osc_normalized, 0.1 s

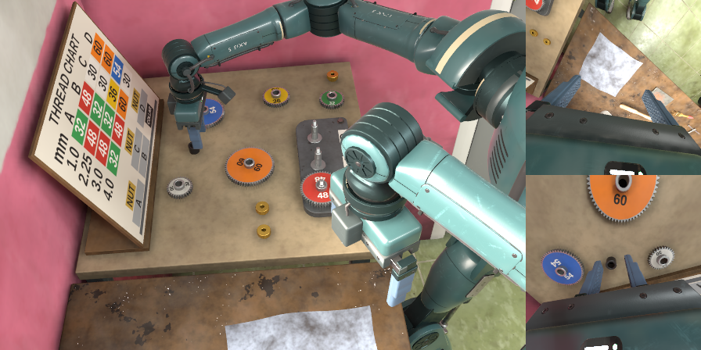R 448 -565 61, -1 1 -100, 51 86 1, 40. L 417 12 349, 0 0 -100, 0 100 0, 110. Base. Camera 665 317 979, -24 -59 -77, -89 45 -7

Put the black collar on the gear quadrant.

[0.015, -0.022, -0.037, 0.001, -0.002, -0.009, 0.28, 0.000, 0.000, 0.000, 0.000, 0.000, 0.000, -1.00, 0.000, 0.000, 0.000]
